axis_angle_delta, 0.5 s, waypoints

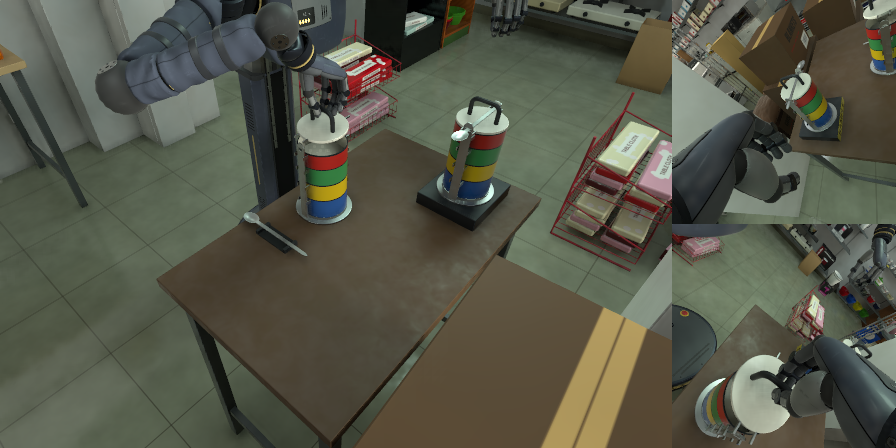R 386 -213 267, 5 0 -100, -7 100 0, 4, tips 15 37 124, 20 56 125, 4 56 125, -13 57 121, -28 59 110. L 468 296 324, 6 -7 -100, -67 74 -10, 26, tips 15 -26 124, 21 -68 126, 4 -67 125, -12 -68 122, -28 -70 109. Camera 1018 -771 734, -53 50 -69, 69 73 0

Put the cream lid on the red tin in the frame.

right position: 0.0 0.0 -2.1; rotation: -0.17 -0.02 0.99 0.1; gripper: 0.1; thumb: 0.0 0.3 -0.1; index: 0.0 -0.2 0.0; middle: 0.1 0.0 0.0; ring: 0.0 0.0 0.0; little: 0.0 0.1 0.0
left position: 0.0 0.0 0.0; rotation: 0.04 0.03 1.00 0.1; gripper: 2.6; thumb: 0.0 0.0 0.0; index: 0.0 0.0 0.0; middle: 0.0 0.1 0.0; ring: 0.0 0.0 0.0; little: 0.0 0.0 0.0
